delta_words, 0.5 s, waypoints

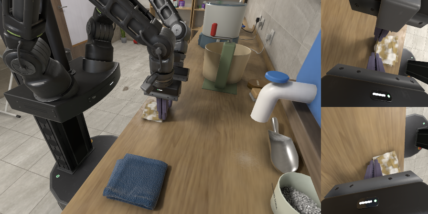R 16 392 506, 4 99 13, -95 -1 32, 3. L 38 389 574, -13 92 -37, -95 -1 32, 2. Camera 1296, 1 58 82, 100 -2 0

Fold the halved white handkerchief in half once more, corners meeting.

R right 7 near 2 tipaway 0 close 1 L right 7 near 2 tipaway 0 close 1
